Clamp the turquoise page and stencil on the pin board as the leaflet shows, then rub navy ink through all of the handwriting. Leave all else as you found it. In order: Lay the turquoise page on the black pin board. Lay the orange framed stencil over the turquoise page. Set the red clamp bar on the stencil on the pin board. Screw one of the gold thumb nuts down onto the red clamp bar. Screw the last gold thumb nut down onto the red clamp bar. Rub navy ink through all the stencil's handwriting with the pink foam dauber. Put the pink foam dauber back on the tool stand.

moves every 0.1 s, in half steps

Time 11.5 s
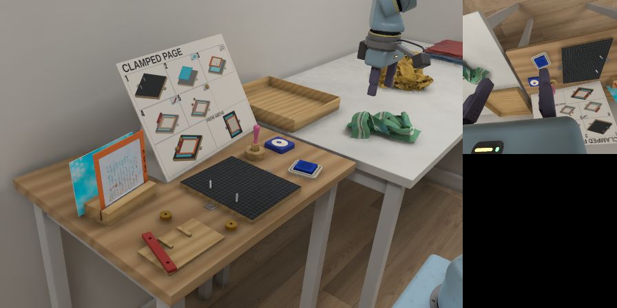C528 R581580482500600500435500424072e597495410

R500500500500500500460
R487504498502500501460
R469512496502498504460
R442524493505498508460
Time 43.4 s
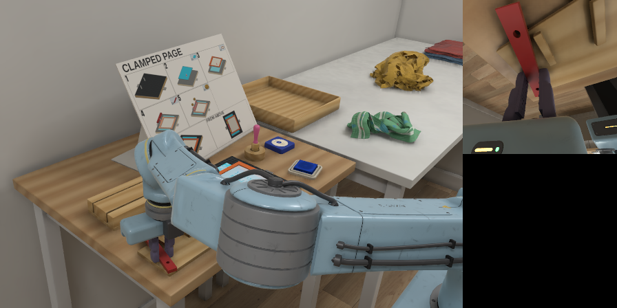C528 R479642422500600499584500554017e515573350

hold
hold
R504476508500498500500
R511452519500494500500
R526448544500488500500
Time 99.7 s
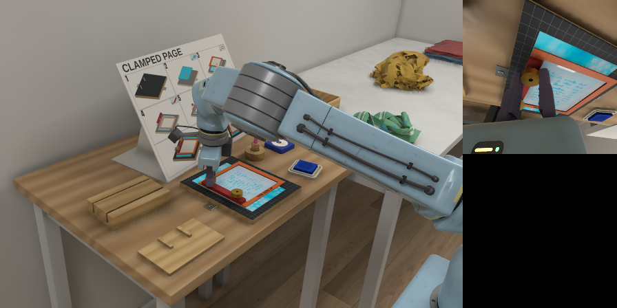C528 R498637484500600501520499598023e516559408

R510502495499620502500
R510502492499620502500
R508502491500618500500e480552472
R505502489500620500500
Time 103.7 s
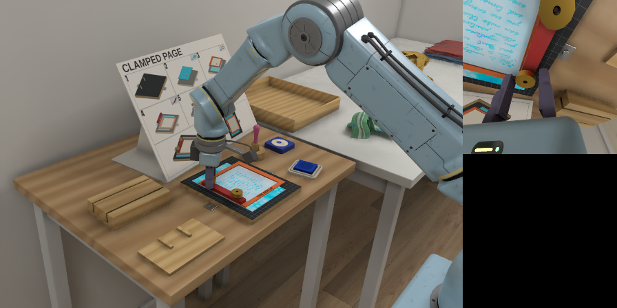C528 R498637477500600500502500400036e538535428

R518500505502384501500
R516500508502386501500
R515500510500384500500
R513500513500384500500e532500535
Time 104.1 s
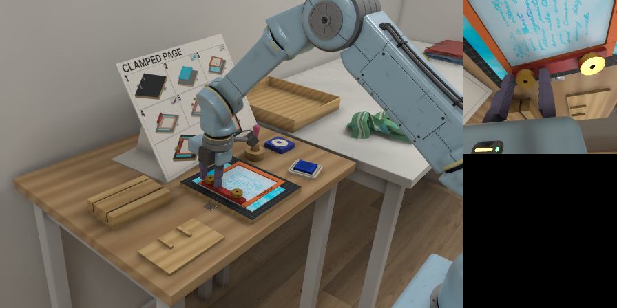C528 R501637478500600500571500430036e546533437

R509500515500386500500
R505498518500384500500
R502500518500390500500
R496502509500434500500
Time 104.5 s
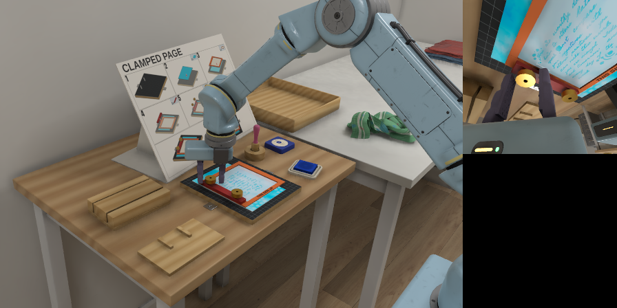C528 R502637482500600500599500514036e553534445

R490502501500476500464
R492500497
hold
R500500500
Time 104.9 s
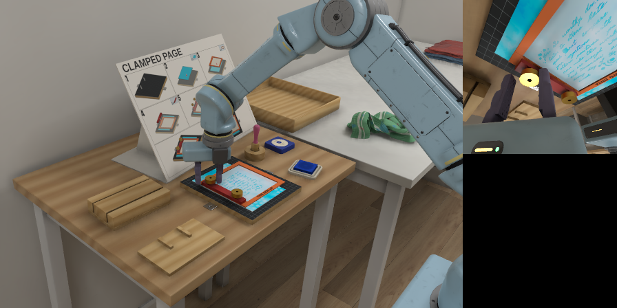C528 R501637482500600500598500518034e553535446

hold
hold
hold
hold
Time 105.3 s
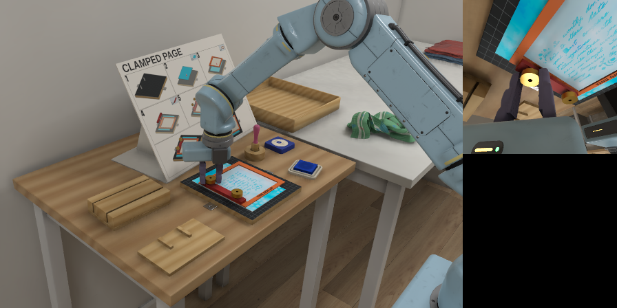C528 R500637482500600500598500518025e553535446

R501500498500508500500
R501500496500550500500
R499500490500594500500
R498500489500614500500
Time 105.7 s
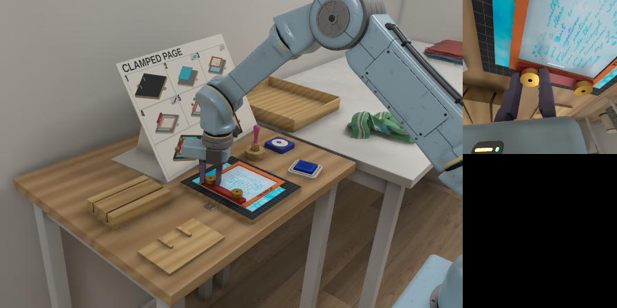C528 R500637480500600500596500471025e550534443

R496500488500618500500
R494500491500616500500e464498457
R491500492500616500500
R490500493500618500500
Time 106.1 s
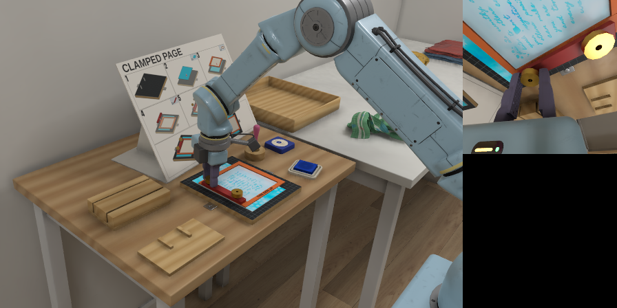C528 R498637478499600500538501408025e543534434

R491500496500616500500
R489500498498616499500
R490502501498616499500
R491502503498618499500
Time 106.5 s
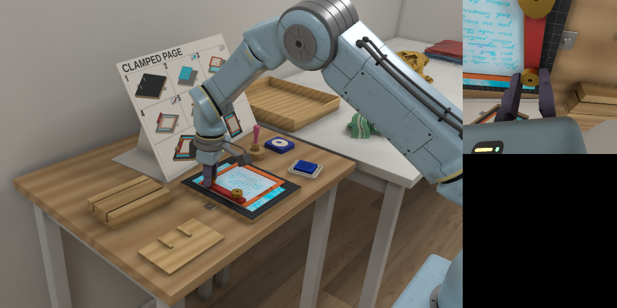C528 R496637479499600501454500411025e536536427

R492502505498620499500e462526463
R493502507498620499500e461530465
R495502508498618499500e465532470
R499502509498616499500e470532473
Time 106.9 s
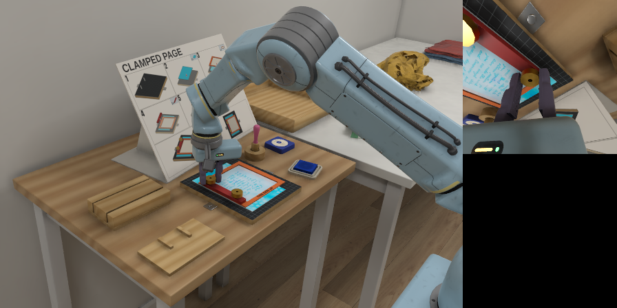C528 R494637481500600501402500481025e528542420

R501502510498618499500e471534474
R503502509499616502500e472534477
R505502508499616502500
R507502507497616501500
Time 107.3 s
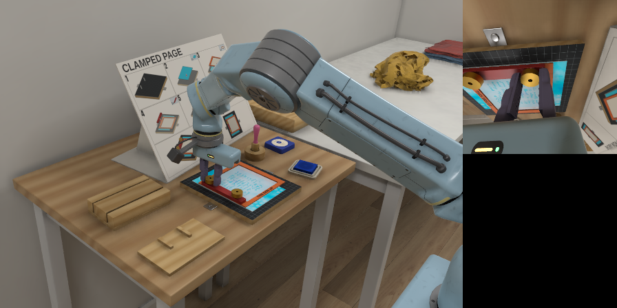C528 R495637483500600501416499554025e522549415

R508502505497618501500
R509502504500618500500
R512502500500616500500
R511502498500618500500e475542472
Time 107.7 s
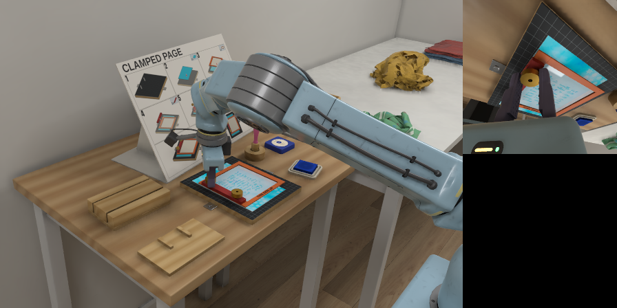C528 R498637485500600501500499600025e518557410

R512502496500616500500e475546472
R512502493499618502500e479544474
R510502492499620502500e480544475
R508502488498616499500e481548474
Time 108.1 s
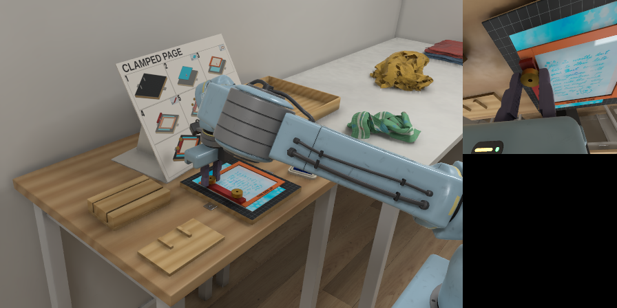C528 R500637484500600501570500572025e513566404

R506502487498618499500
R504502486500616500500
R502502487500608500500
R499502490500570500500
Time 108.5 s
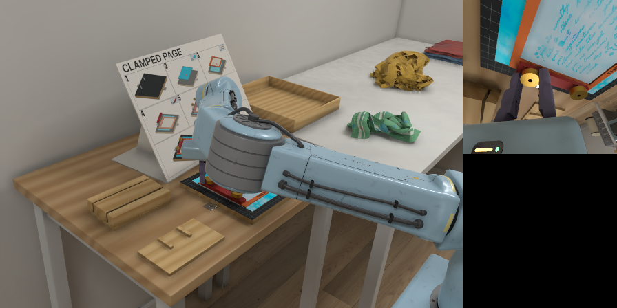C528 R501637481500600501599500487025e510576400

hold
hold
hold
R501502498500500500511
hold
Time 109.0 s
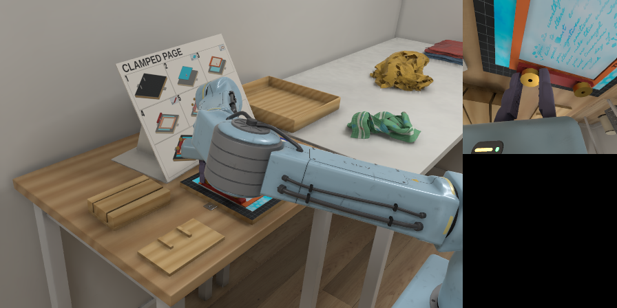C528 R501637481500600501598500482025e510577399

hold
hold
R503502499
R507500500
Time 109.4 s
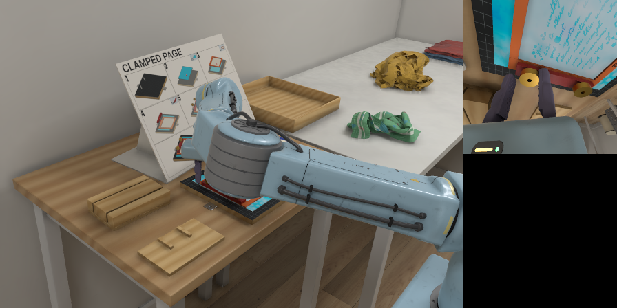C528 R501637480500600501598500483036e510577399

R508500503500472500500
R505500510500426500500
R501500517500394500500
R495498518500384500500e515458531
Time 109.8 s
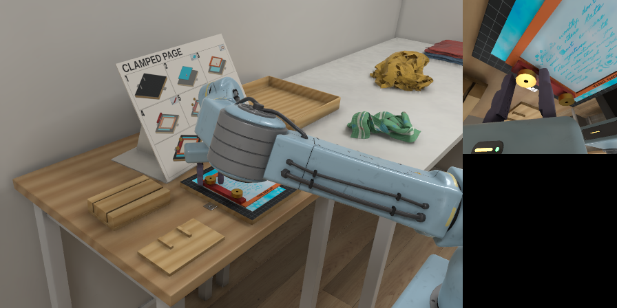C528 R502637482500600501596500529036e511571402

R490498515500382500500
R487500513501384498500
R483498511501384498500
R482498505500382500500
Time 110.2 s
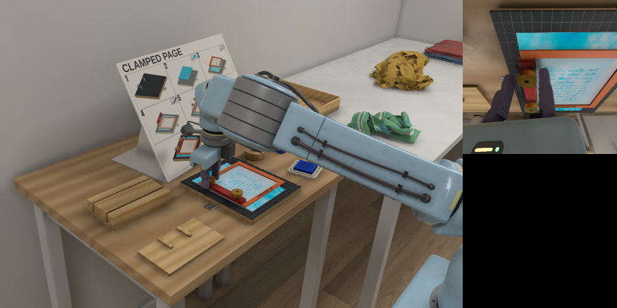C528 R499637485500600501538499592036e515562408

R483498501500382500500
R482500498500382500500e517470521
R483500496500384500500
R484500492501384498500
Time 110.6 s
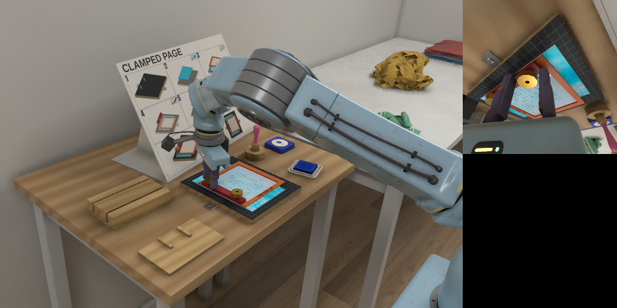C528 R495637485500600500452500588036e520554413

R487498487501382498500
R491500485500382500500
R497500483500384500500
R498500482500386500500
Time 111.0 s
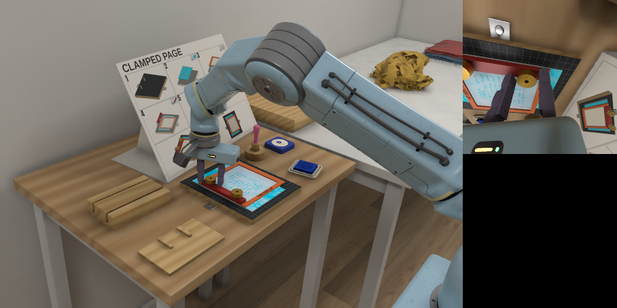C528 R493637483500600500404499528036e525546418

R500500481500384500500e523470515
R507500483501382498500
R510500485501382498500
R513498487500384500500
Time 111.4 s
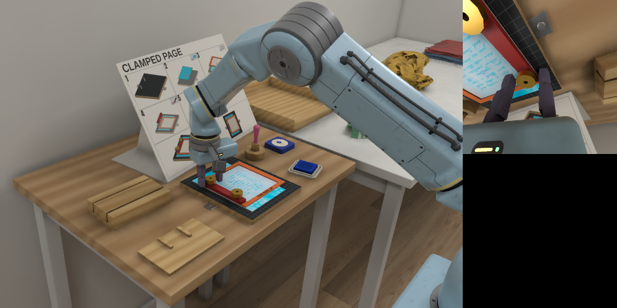C528 R494637478500600501418500443036e531540422

R515500491500384500500
R517500492500382500500
R518500498500382500500
R518500502500384500500
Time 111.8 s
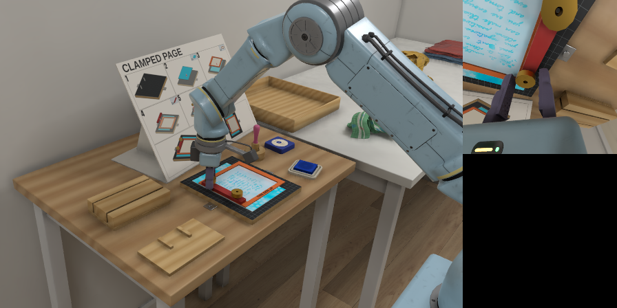C528 R498637477500600500503500400036e539534429

R517498507502384501500e534488532
R516500508500384500500
R514500512500384500500
R511500517500384500500
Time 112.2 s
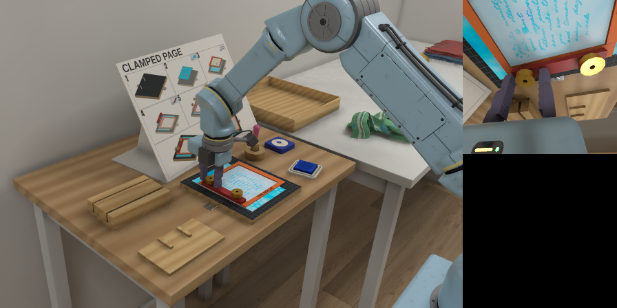C528 R501637478500600500579500439036e547533437

R506500513500410500500
R495500508500454500500
R491500503500488500464
hold
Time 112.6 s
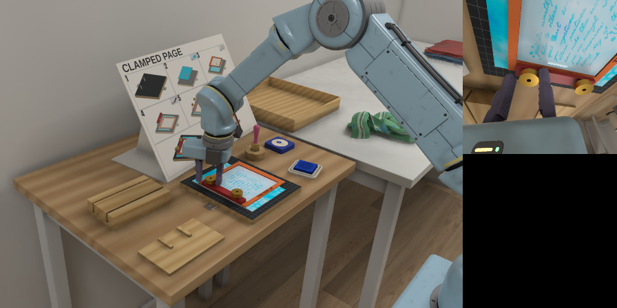C528 R500637480500600501597500476035e550534442

hold
hold
hold
hold
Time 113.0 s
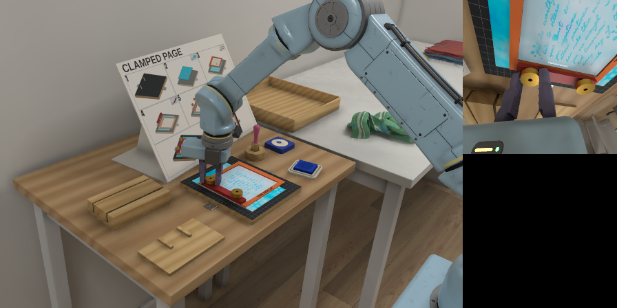C528 R500637480500600501597500476024e550534442

R501502498500528500500
R498502492500574500500
R495502490500608500500
R493502488500618500500e464500457
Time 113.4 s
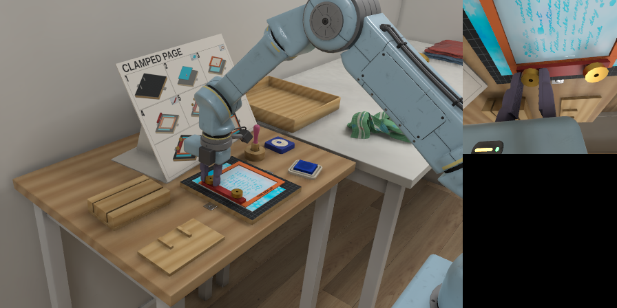C528 R499637479500600501575501434023e546534438

R492502490498618499500e462504456
R490502493498620499500e463510459
R489502495498620499500e464512460
R489502498500620500500e463516461
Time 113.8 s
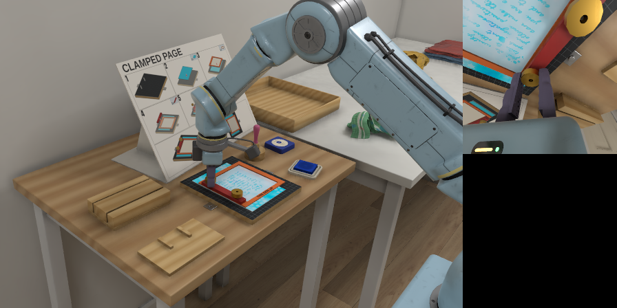C528 R497637478500600501499501400023e539535429

R488502500500622500500e464520464
R489502502497618501500e464524467
R491502506497620501500
R493502507500618500500
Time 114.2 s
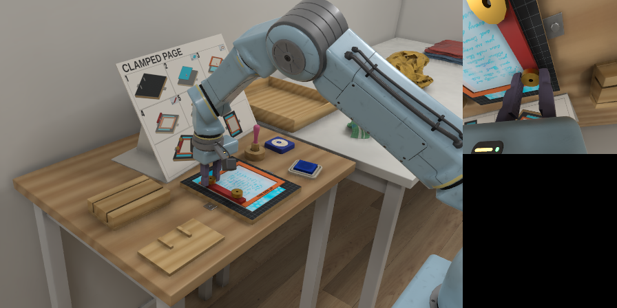C528 R495637480500600501421500439023e531540422

R495502508500618500500
R496502509499622502500
R501502510499620502500
R502502511499618502500
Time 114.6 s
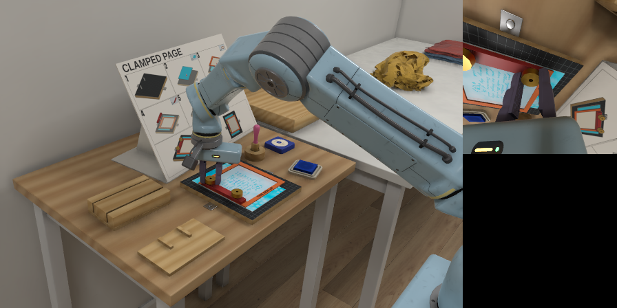C528 R495637482500600501403500523023e525546417

R503502509499618502500e470538476
R507502507499620502500e472540474
R508502505499620502500e475540476
R509502504499618502500
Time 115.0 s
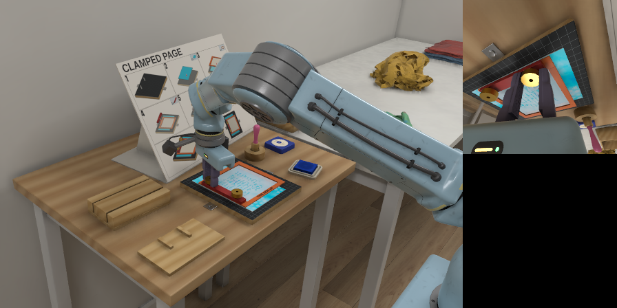C528 R496637484500600501455500589023e519554412

R512502500499620502500
R513502499500620500500
R512502496500618500500
R512502493500618500500e478546471
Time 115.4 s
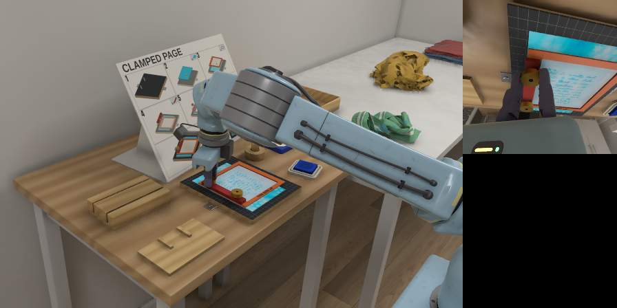C528 R499637484500600501542500591023e515562407

R510504492500618500500e478552471
R508504488500618500500e481548474
R506504487500618500500e483550475
R504504486500618500500e485552476
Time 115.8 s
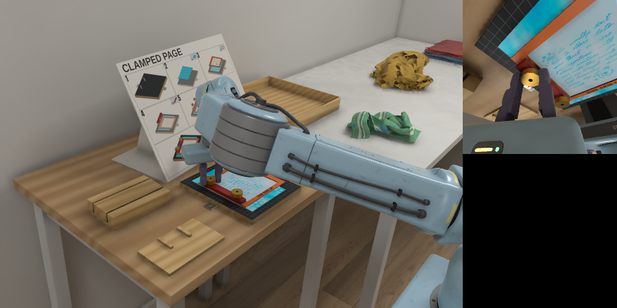C528 R501637482500600501596500527025e511572401

R500504488500596500500e489544481
R499502494500550500500e494524494
hold
R500502500
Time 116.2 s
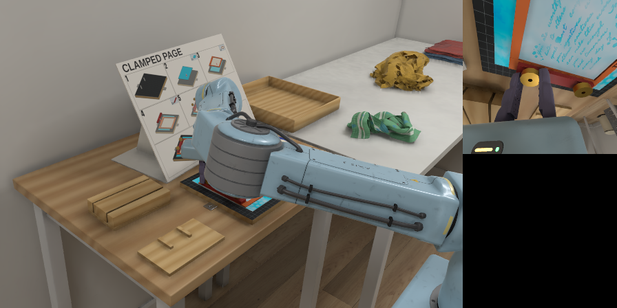C528 R500637481500600501599500483024e510577399

hold
R503496499500500500512
R504484501
R508462505499486502505
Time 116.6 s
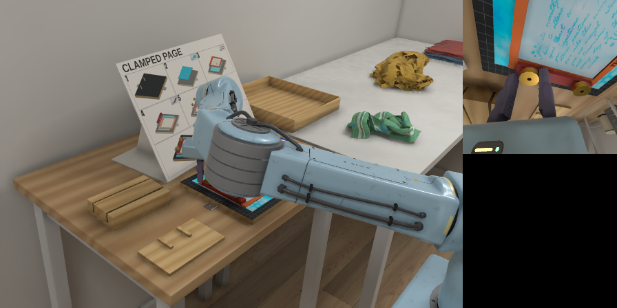C528 R501636481500600501598500483036e510576399

R516440520496462507500
R524428537496438514500
R531432554495420518500
R539440564497410519500
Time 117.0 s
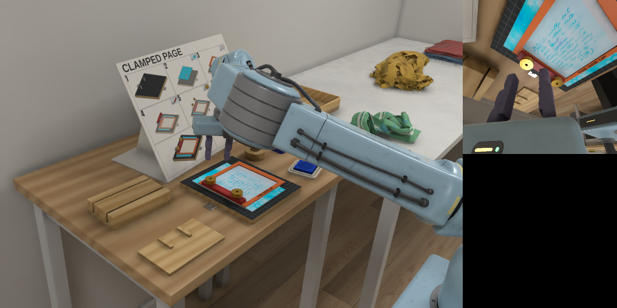C528 R506622488492600496597509525032e517559409

R546448576499406523500
R551458583502408525500e576444610
R554472593504414527500e580468615
R553486594506422528500e584488617
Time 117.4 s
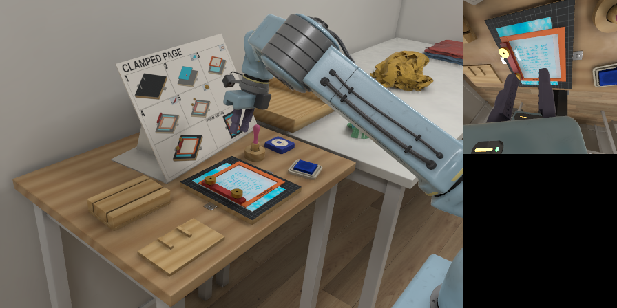C528 R517613506480597487556522579032e533546432

R551496593506430528500e584506612
R550506595509430527500e586526609
R543522591514424530500e587546607
R533536584517418535500e588566603
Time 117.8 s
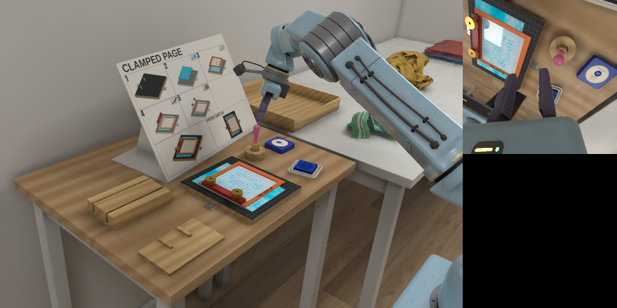C528 R527615526469593479500522598032e552551457

R512548558519420536500e567570580
R493556533520428535500
R484548513516446527500
R487532501511468517500
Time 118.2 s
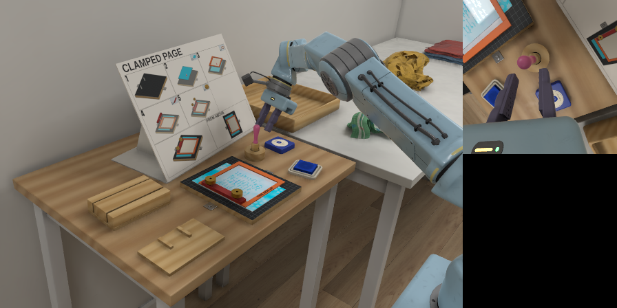C528 R528625535460587472448503585032e563565470

R492514497506486506500
hold
hold
hold
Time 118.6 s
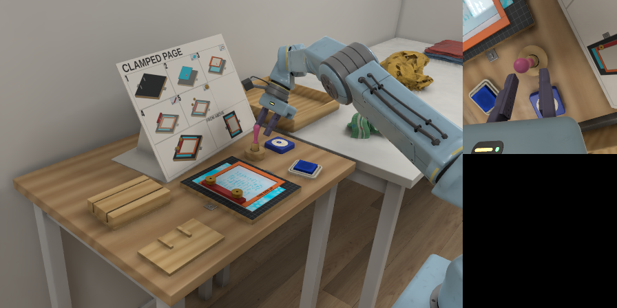C528 R527627534459587471443500582032e563566471

R493518496500502500500
R488538490501504498500
R483544486
R484536487
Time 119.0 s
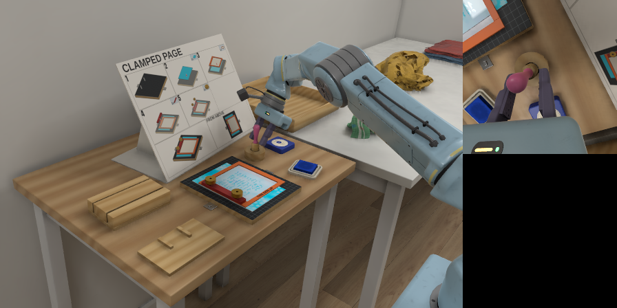C528 R524633533459587472444500583032e560567469

R489526491
R496518492
R498508492
R502502494
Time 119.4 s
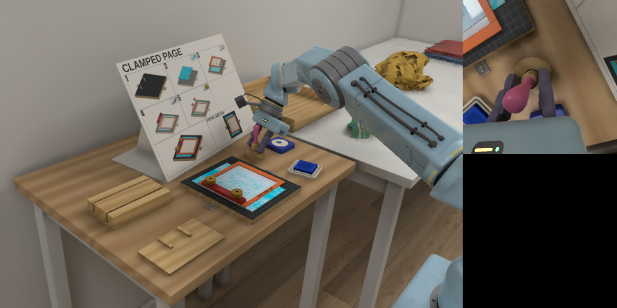C528 R523638531459587473444500583032e559568469

R502500497
hold
hold
R500500500500500500468
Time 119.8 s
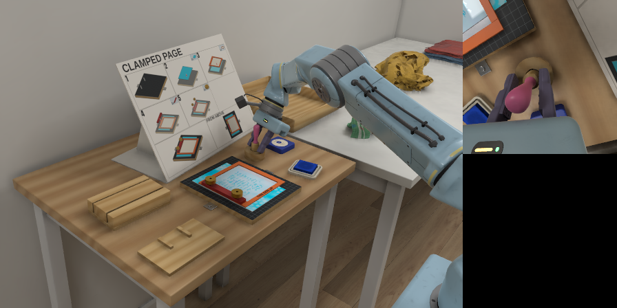C528 R523638530459587473444500583032e558567468

hold
hold
hold
hold
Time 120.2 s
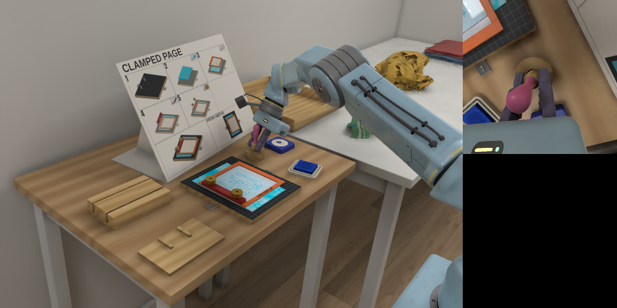C528 R523638530459587473444500583019e558567468

hold
hold
hold
R500482500
R505464496
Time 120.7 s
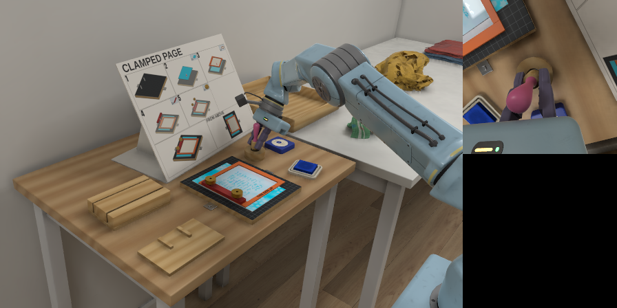C528 R523635530459587473444500583019e559566468

R527452484500496500500
R554454473500492500500
R575466463500490500500
R586484456500490500500
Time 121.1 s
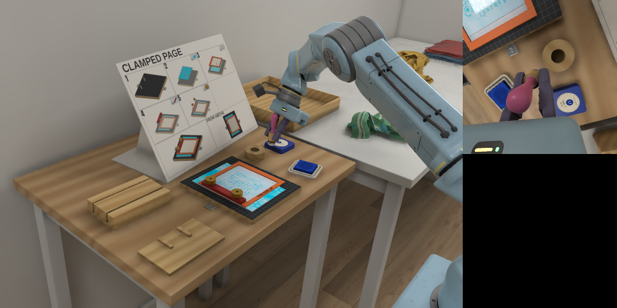C528 R536627524460587471440499580019e561552464

R590500454498492499500
R590508454498492499500e523456486
R575522463498492499500e516478494
R555534474500492500500
